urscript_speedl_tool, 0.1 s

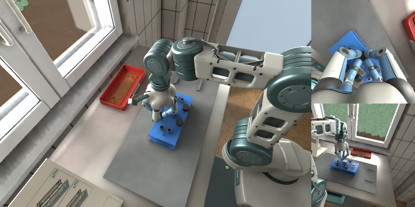R 6 541 347, -1 100 0, 27 0 96, 18, tips 0 -19 157, 19 0 157, 0 18 157, -19 0 157. Base. Camera 1570, -1 81 59, 100 2 0

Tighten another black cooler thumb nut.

speedl(in_tool([0.000, 0.000, 0.000, 0.00, -0.05, 2.33]), a=5)
rq_move(222)
set_thumb([0.000, 0.000, 0.000])
set_index([0.000, 0.000, 0.000])
set_middle([0.000, 0.000, 0.000])
set_ring([0.000, 0.000, 0.000])
set_base([0.000, 0.000, 0.00])
